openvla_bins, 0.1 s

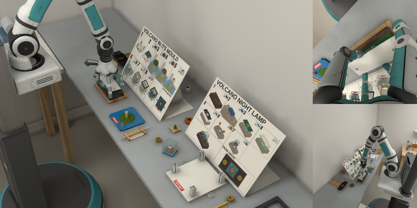R -238 -97 2107, 0 77 63, 88 -31 37, 78, tips 0 -21 145, 96 -31 141, 35 48 146, -35 49 146, -95 -31 141. Base. Camera 2196, 0 -77 -64

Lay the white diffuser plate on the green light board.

129 128 128 128 128 128 101 128 128 128 128 128 128 128 128 128 128 128 128 128 128 128 128 128 128
